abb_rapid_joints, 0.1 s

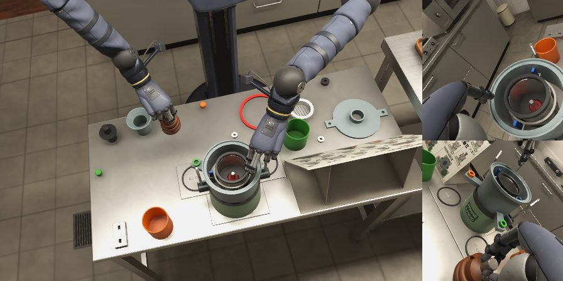R joints -30 132 -19 138 -22 -22 131, 370 -308 221, 0 0 -100, 92 39 0, 8, tips 14 35 124, 26 57 126, 7 58 125, -9 40 58, -21 40 52. L joints 84 9 -89 71 74 -51 19, 618 -102 275, 0 -2 -100, -67 74 -2, 96, tips 15 11 123, 24 -103 125, 6 -105 125, -10 -40 66, -21 -39 60. Torso joints 773. Base. Camera 1023 -286 1178, -47 7 -88, 32 94 -9
T_ROB_R: MoveAbsJ [-29.6,132.4,-18.8,137.8,-22.0,-21.9,130.8], vmax, fine, tool0;
T_ROB_R: g_MoveTo 7.7;
T_ROB_R: Set_thumb [14.2,34.9,123.8];
T_ROB_R: Set_index [25.9,57.2,125.5];
T_ROB_R: Set_middle [6.6,58.0,125.0];
T_ROB_R: Set_ring [-9.4,39.8,58.4];
T_ROB_R: Set_little [-21.0,39.6,52.4];
T_ROB_L: MoveAbsJ [84.1,8.8,-89.1,71.3,73.9,-51.2,18.6], vmax, fine, tool0;
T_ROB_L: g_MoveTo 96.0;
T_ROB_L: Set_thumb [15.4,10.9,123.4];
T_ROB_L: Set_index [23.8,-103.2,125.2];
T_ROB_L: Set_middle [6.2,-105.2,125.3];
T_ROB_L: Set_ring [-9.7,-39.9,66.0];
T_ROB_L: Set_little [-21.2,-38.6,59.6];
Set_torso [773.4];
Set_base [0.0,0.0,0.0];

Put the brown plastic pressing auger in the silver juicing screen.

T_ROB_R: MoveAbsJ [-25.8,140.1,-13.3,136.7,-14.4,-16.3,134.4], vmax, fine, tool0;
T_ROB_R: g_MoveTo 0.0;
T_ROB_R: Set_thumb [18.4,61.4,112.0];
T_ROB_R: Set_index [21.3,42.2,118.9];
T_ROB_R: Set_middle [5.7,45.9,118.8];
T_ROB_R: Set_ring [-10.4,40.8,56.4];
T_ROB_R: Set_little [-20.9,40.5,51.7];
T_ROB_L: MoveAbsJ [82.9,16.7,-88.8,77.6,73.6,-51.3,17.4], vmax, fine, tool0;
T_ROB_L: Set_thumb [15.4,11.0,123.7];
T_ROB_L: Set_index [23.9,-104.7,124.7];
T_ROB_L: Set_middle [6.2,-104.6,125.2];
T_ROB_L: Set_ring [-9.7,-39.8,66.1];
T_ROB_L: Set_little [-21.0,-38.6,59.6];
